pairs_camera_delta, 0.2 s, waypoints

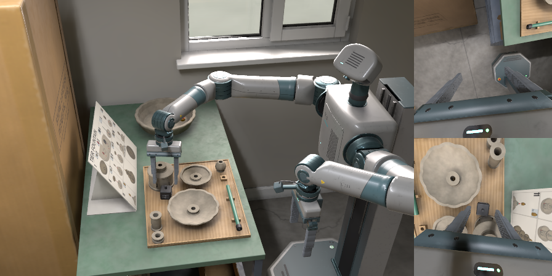R -164 166 1880, -1 89 46, -100 -3 4, 72. L 286 298 1459, 0 81 58, -12 -58 81, 128. Base. Camera 1321, 0 -82 -58

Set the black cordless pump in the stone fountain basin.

R: position x=+0 y=+4 z=+3 rotation rx=+0.1 ry=-1.2 rz=-0.9 | L: position x=+0 y=+0 z=+0 rotation rx=-0.1 ry=+0.0 rz=+0.0 | base forward=+0 left=+0 turn_left=+0.0
